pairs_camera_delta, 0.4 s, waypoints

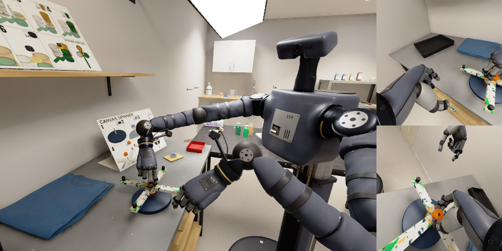R -147 227 715, -3 96 29, 29 28 -92, 25, tips 16 27 124, 24 65 125, 6 69 125, -11 43 56, -22 42 51. L -5 219 516, -32 71 63, 80 -15 58, 39, tips 15 -10 124, 15 -83 126, 6 -44 74, -10 -40 66, -22 -39 60. Camera 512, 2 -96 -28

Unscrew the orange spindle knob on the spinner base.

R: position x=-1 y=+0 z=-1 rotation rx=-0.4 ry=+13.6 rz=+3.8 grip=+8 thumb thumb_x=-1 thumb_y=-5 thumb_z=+0 index index_x=+0 index_y=+5 index_z=+0 middle middle_x=+1 middle_y=+5 middle_z=+0 ring ring_x=+0 ring_y=+0 ring_z=+0 little little_x=+1 little_y=-1 little_z=+0 | L: position x=-1 y=+0 z=+0 grip=-1 index index_x=+0 index_y=+0 index_z=+0 middle middle_x=+0 middle_y=+0 middle_z=-1 ring ring_x=+0 ring_y=+0 ring_z=+0 little little_x=+0 little_y=+0 little_z=-1
